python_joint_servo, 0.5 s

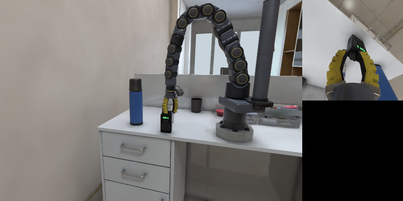R joints 10 10 -5 34 35 5 39, 296 -51 849, 1 0 -100, 98 20 1, 26. Camera 417 782 1072, -3 -98 -21, -100 4 0
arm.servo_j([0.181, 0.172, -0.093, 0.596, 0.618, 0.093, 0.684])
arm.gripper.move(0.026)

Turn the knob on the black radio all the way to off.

arm.gripper.move(0.000)
